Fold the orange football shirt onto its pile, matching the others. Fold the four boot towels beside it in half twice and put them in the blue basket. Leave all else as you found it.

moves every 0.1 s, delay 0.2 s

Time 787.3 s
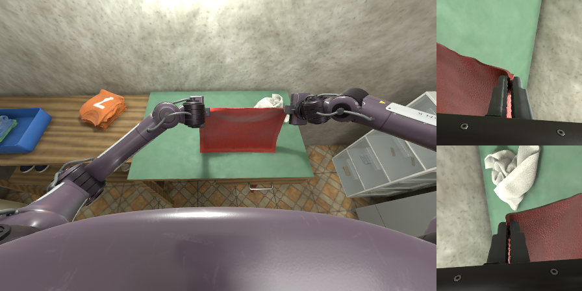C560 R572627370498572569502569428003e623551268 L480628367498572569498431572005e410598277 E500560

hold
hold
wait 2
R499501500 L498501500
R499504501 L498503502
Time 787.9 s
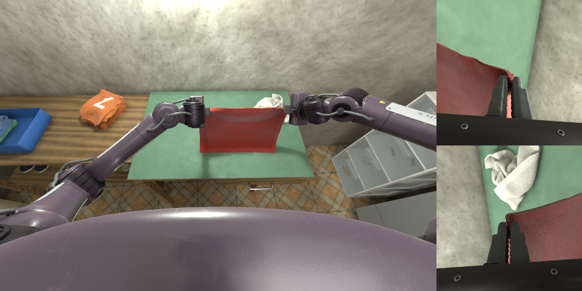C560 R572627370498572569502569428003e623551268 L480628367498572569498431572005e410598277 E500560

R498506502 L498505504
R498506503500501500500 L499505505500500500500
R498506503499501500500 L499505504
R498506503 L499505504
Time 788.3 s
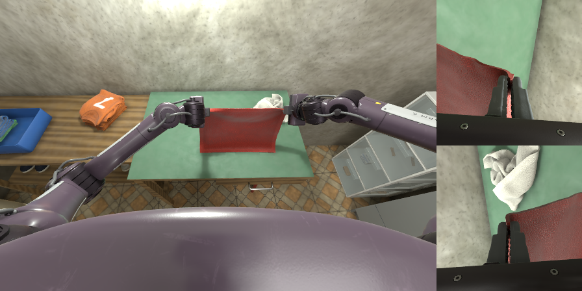C560 R571630371498572569502569428003e622552270 L479631369498572569498431572005e410597278 E500560

R498507503 L498507504499500500500
R499508503 L498507504
R498508503499500499500 L498507505
R498508503 L498508505
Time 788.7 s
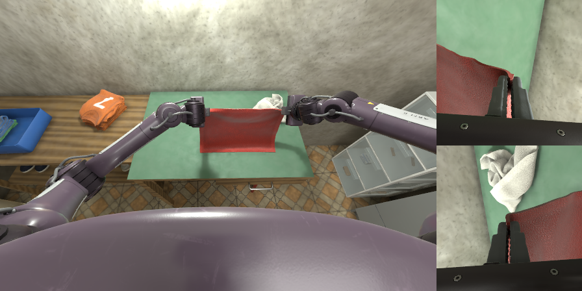C560 R571633373498573568501568427003e621554272 L479634371498573568498432573005e411596279 E500560

R498509504500501500500 L498508505499501500500
R498510504500501500500 L498509505
R499509504499500500500 L499509505
R499510504498500500500 L499509505499500500500
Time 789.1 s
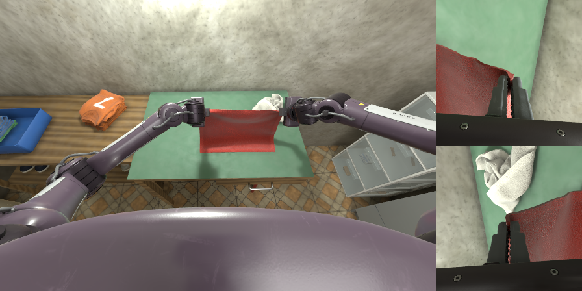C560 R571638375499574567501567426003e619556275 L479638374499574567499433574005e411595281 E500560

R498510505e491501513 L499510506
R499511506499501500500e490503513 L499511506499500499500
R499511507498501500500 L499511506498501499500
R499511506498500500500 L499511506498501500500
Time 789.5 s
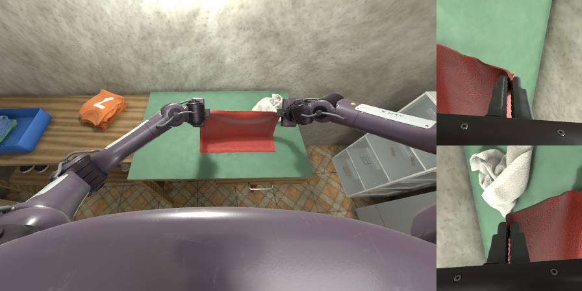C560 R570643378500576565501565424003e616557279 L479643377499575566499434575005e412595282 E500560

R500511505498500499500 L499512505498500500500
R500511503498501500500 L500512504498500500500
R499511500497501500500 L500512503498501500500
R499512498496500500500 L499511501498501500500
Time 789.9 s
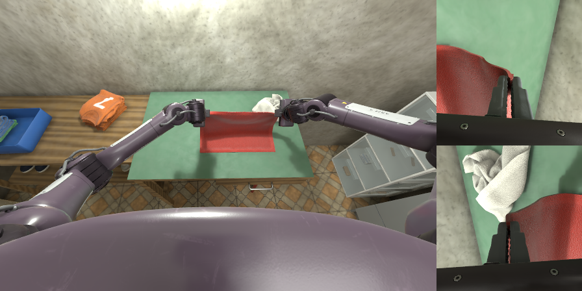C560 R571649381500578563500563422003e612559282 L479649380499577563499437577005e415595284 E500560

R500512494495500500500 L499512497496500500500
R499511490495500500500 L499512493495500500500
R499511488495500500500 L499512490494500500500
R499510487494500500500 L499511487494500500500
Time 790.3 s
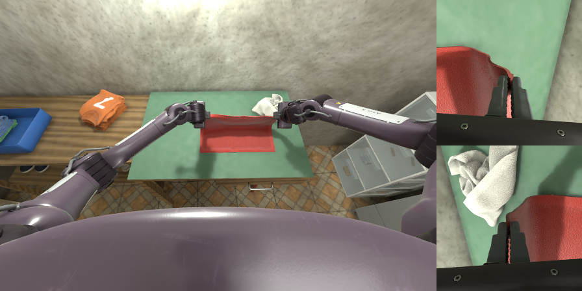C560 R571655379500582557500557418003e611561284 L479654379500581559500441581005e418596284 E500560

R500509486494500499500 L500511486494500500500
R499508486494500500500 L499510487494500500500
R499508485494500500500 L499508486494500500500
R499507484495500500500 L499507485494500500500
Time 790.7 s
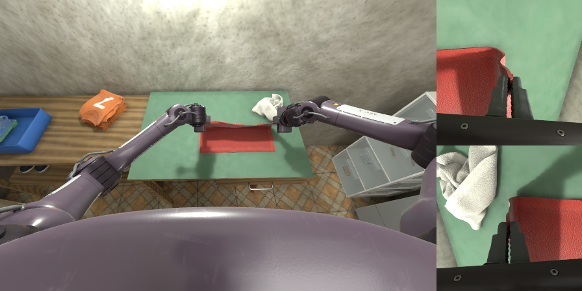C560 R571660373500587549500549413003e610562284 L479660374500586550500450586005e420598282 E500560

R499506484495500500500 L499507484494500500500
R500506484495500500500 L499507484494500500500e504503499
R500506484495500500500e497499504 L499506484494500500500
R499506485494500499500 L499506486494500500500
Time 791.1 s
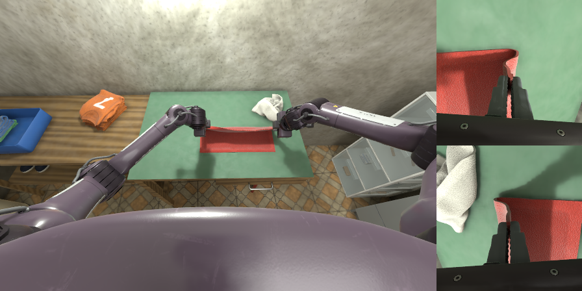C560 R571663367500590543500543410003e610563284 L479663368500590543500457590005e421601280 E500560

R499505487495500499500 L499507486494500500500
R500507487495500500500 L499507487495500500500
R500507488495500500500 L499507488495500500500
R499507489495500500500 L499507489494500500500
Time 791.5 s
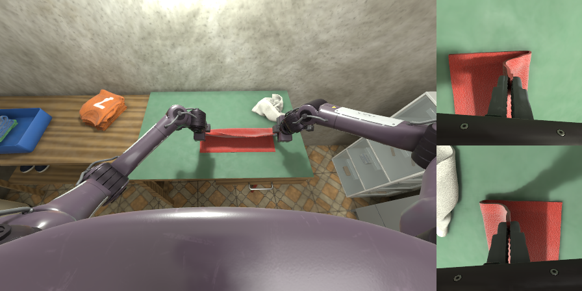C560 R571666361500594535500535406003e610562284 L479666362500593536500464593005e424603279 E500560

R498507490494500500500 L499507490495500500500
R499507491494500500500 L500507490495500500500
R499507491495500500500 L499508491495499500500
R499507491496500500500 L499507491495500500500
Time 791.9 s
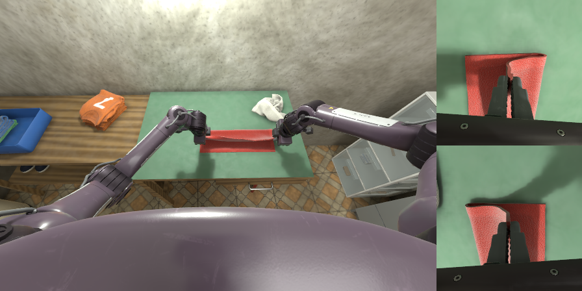C560 R571670357500596527500527404003e608563286 L479670358500596527500473596005e427604278 E500560

R499507492496500500500 L499507492495500500500
R500507493495500500500 L499507494496500500500
R500507494495500500500 L499507495496500500500
R499507495496500499500 L499507495496500499500
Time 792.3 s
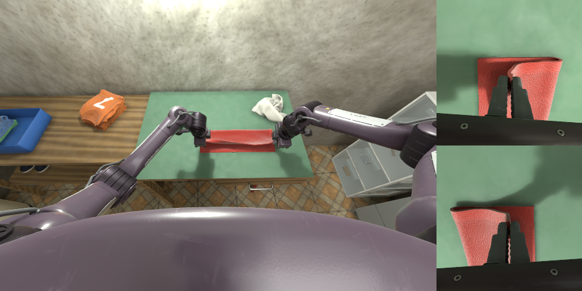C560 R571673354500598521500521402003e607565287 L479673355499598521500479598005e429604279 E500560

R498507495496500499500 L499507495496500500500
R499507496497500500500 L499508496497500500500
R499507497497500500500 L500507497497500500500
R500507497497500500500 L499507497497500500500
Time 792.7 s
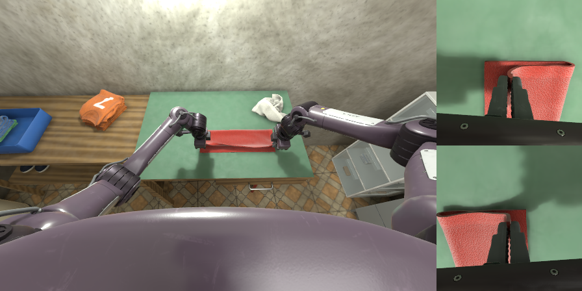C560 R570677352500599515500515401003e604567289 L479677354500599515500485599005e431604280 E500560

R500506497497500500500 L499506498497500500500
R499505497497500500500 L499506498
R499503498 L499503498499500500500
hold
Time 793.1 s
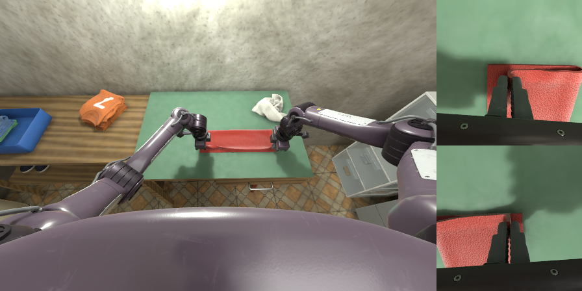C560 R571680352500599511500511401003e601568290 L479680353499599511500489599005e433603281 E500560

hold
hold
R499498497500500500509 L500499496500500499508
R499498495500500500518 L499499493500500499517
R500499494 L499499491
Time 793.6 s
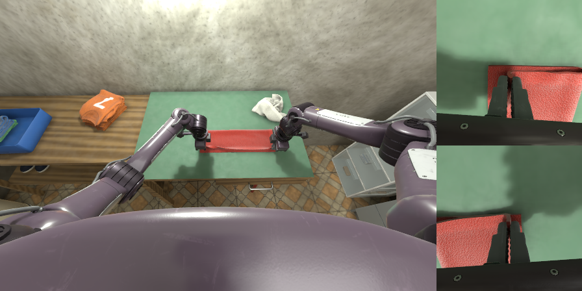C560 R570680351500599510500510401003e601569290 L479681352500599511500489599005e433604281 E500560

R500499494500500500527 L499499491500500500525
R499499494 L499499491
R499499494500500500508 L499499491500500500526
R499498494 L499499491
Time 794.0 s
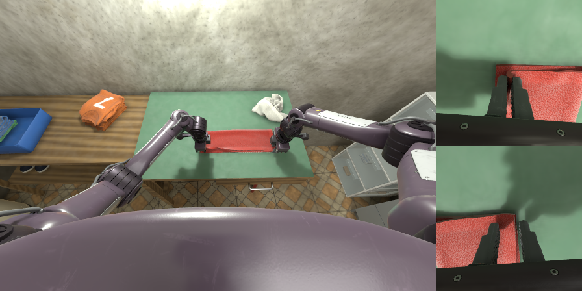C560 R571680349500599510500510401030e603568289 L479681349500599511500489599019e432605278 E500560

R499497494 L499498492
R499492495 L499493494
R500486497 L499486497
R500484499 L500484498
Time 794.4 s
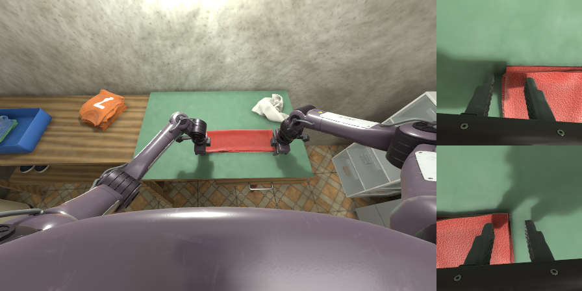C560 R571680347500599510500510401038e604568288 L479680346500599511500489599038e431606276 E500560

R499484498 L500484497
R499484498 L499484497
R499484499 L499484498
R499488500500496499500 L496488499
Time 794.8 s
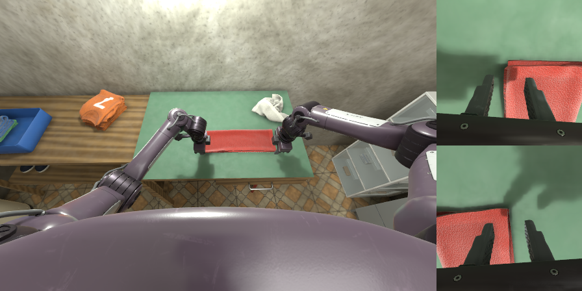C560 R571673347500599510500510401038e607565287 L479673346500599511500489599038e433607276 E500560

R500493501500492499500 L493491500501499500500
R499495503500490499500e497494505 L490491501
R500494503500489499500 L489490501501500500500e504503497
R500494504500488500500 L489489502502500500500e519511485
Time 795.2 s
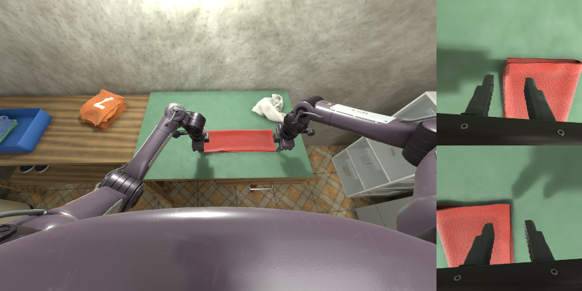C560 R571669348500599510510510401038e607562287 L476668346500599512499488599038e433607276 E500560

R500494503499487500500 L487489500e523512481
R501494504499486499500 L485489499501499500500e520508485
R500494505500485499500 L484488500502499500500e516506489
R499495505500484500500 L483489500502499500500e513505490
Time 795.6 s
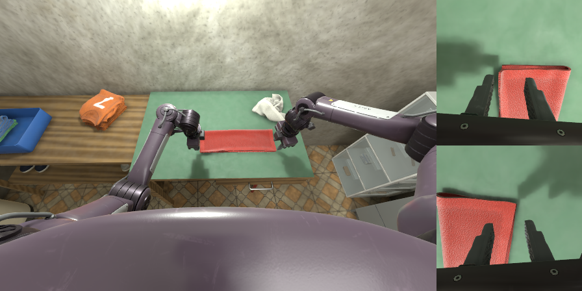C560 R571667350499600509530509405038e606560289 L471663347500599514498486599038e441612269 E500560

R498495505499483500500 L483489499502499500500e511503491
R499496505499483499500 L483490498e509502492
R499497505500483499500 L482490497502500500500e507502492
R499498505500482500500 L481491496502500500500e504503492
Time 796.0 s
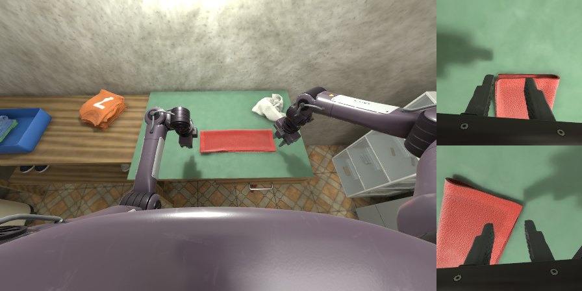C560 R571665352497600507553508416038e605558291 L464659347500599516497484599038e448614263 E500560

R498499505500482500500 L480492496502500501500e503503492
R499500505500482500500 L480492496502500501500e501503493
R499500505500482500500 L480492496502500500500e501502493
R499500506500482500500 L481492496e501502494
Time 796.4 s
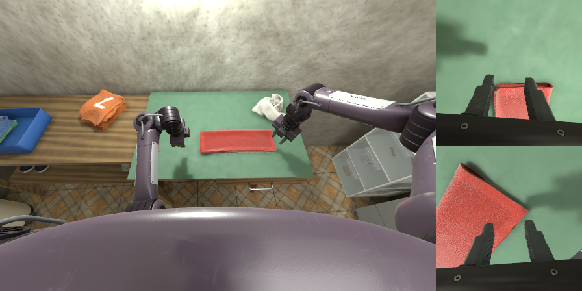C560 R571665355495600506574508434038e602557293 L455655346500598519497481598038e451615259 E500560

R499501505500483500500 L480493496502500500500e499502494
R498502505500483501500 L480494496e497502495
R498502505500483501500 L480494496502500500500e498502495
R498502505500484501500 L481495495e498502495
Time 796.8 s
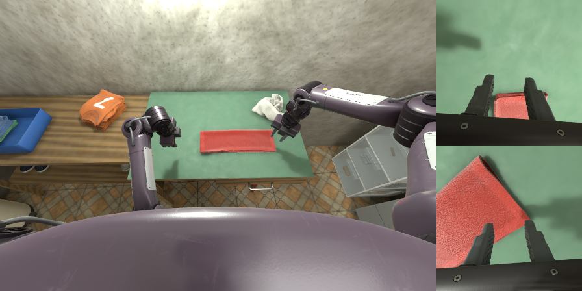C560 R571666358493600504588508453038e599556296 L448653345500598522497478598038e452616255 E500560

R499503504500485500500 L482495495502499500500e498501495
R499503504500486500500 L483496495e498501497
R499503503500487501500 L483497495501500500500e498501498
R499503503501487501500 L484497496501500500500e497501497
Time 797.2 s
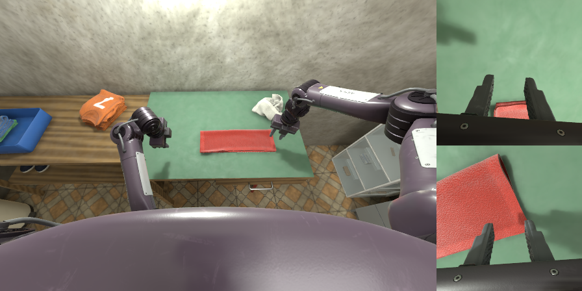C560 R570667360491600502597509476038e595557299 L440651343500597524497476597038e453617252 E500560

R499504502501488501500 L486497496e497501498
R499504502500490501500 L487498495501500500500e498501500
R499503502500492500500 L489499496e498500502
R499501501500495500500 L493499497e497501502
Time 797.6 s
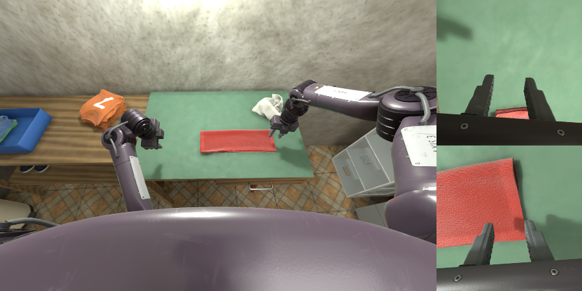C560 R570670362489599500599511496038e591557301 L433650341500597525497475597038e453617250 E500560

Le497501502
hold
hold
hold
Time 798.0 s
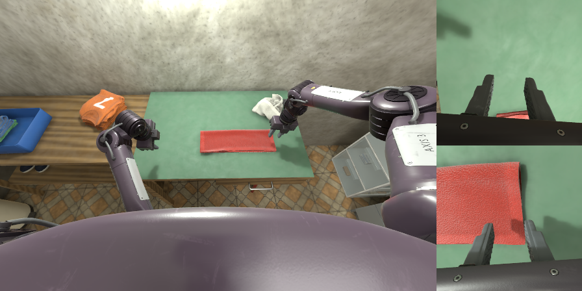C560 R570670363489599500599511501038e590558301 L431650341500597525497475597038e454617250 E500560

L500500499
hold
L500500500
hold
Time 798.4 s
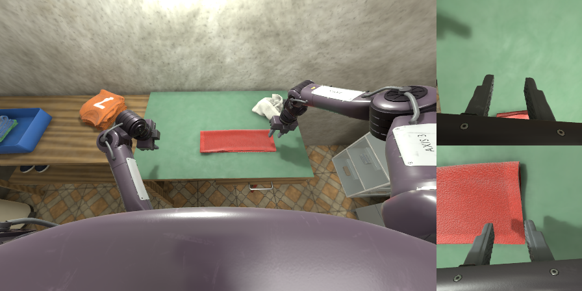C560 R570670363489599500599511500038e590558301 L432650341500597525497475597038e454617250 E500560

L500499499
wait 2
R499501499
R499505499
R500507498
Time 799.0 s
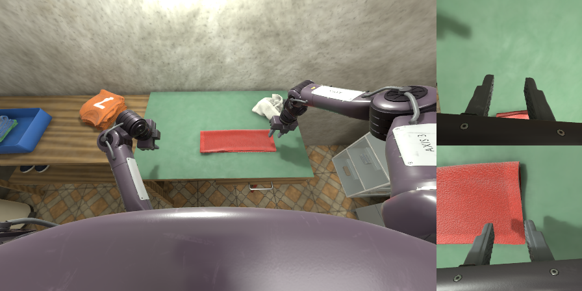C560 R570671363489599500599511500038e590558302 L432650341500597525497475597038e453617250 E500560

R500508498
R500509499
R500510499
R500510499
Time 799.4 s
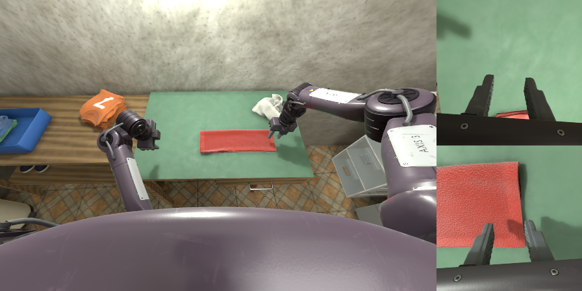C560 R570674363489599500599511501038e588561302 L432650341500597525497475597038e453617250 E500560

R499510499
R500509499
R500508498
R500507499
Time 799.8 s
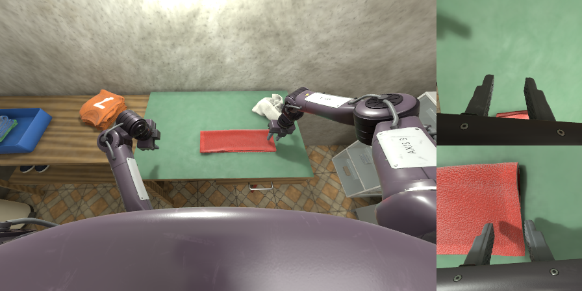C560 R570679363489599500599511500038e585565302 L432650341500597525497475597038e454617250 E500560

R500506499
hold
hold
hold
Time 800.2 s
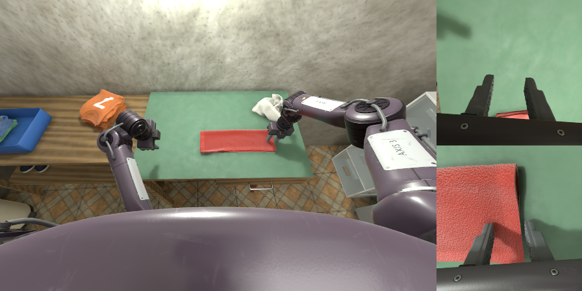C560 R570682363489599500599511500038e583567302 L432650341500597525497475597038e454617250 E500560

hold
hold
R500498498
hold
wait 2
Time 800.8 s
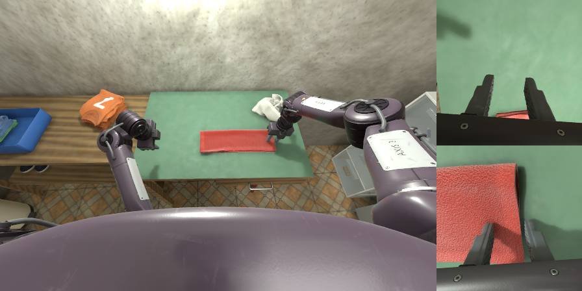C560 R571682363489599500599511500038e583567302 L432650341500597525497475597038e453617250 E500560

R499500498
R499501498
R499501498
R499501499
R500502499
R500502498
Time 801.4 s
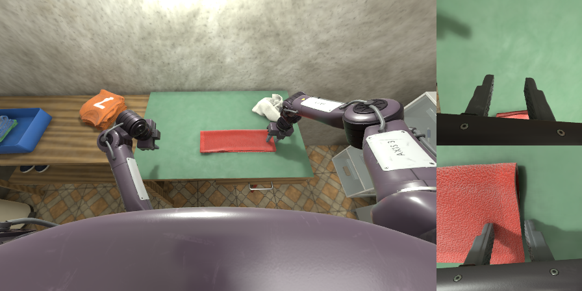C560 R570683363489599500599511500038e583567302 L432650341500597525497475597038e453617250 E500560

R499502498
R499502498
R499501498501501500494
R498501498
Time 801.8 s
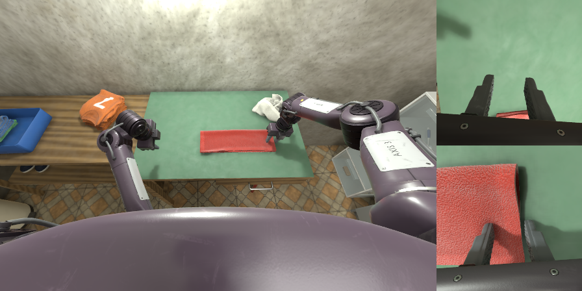C560 R570684363489599500599511500038e582568302 L432650341500597525497475597038e454617250 E500560

R497501498500500500488
R495501498
R498501498500500499490
R497501498
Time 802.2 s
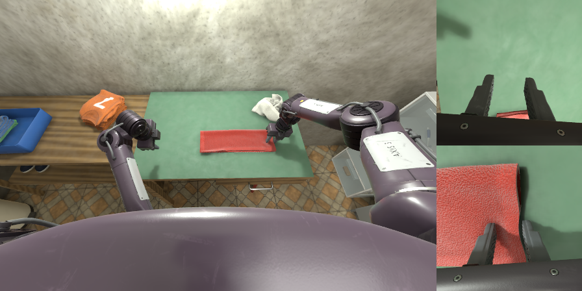C560 R569684364489599501599511500026e582568303 L432650341500597525497475597038e453617250 E500560

R500502497500500499495
R499502497
R499502497499500499494
R498502497
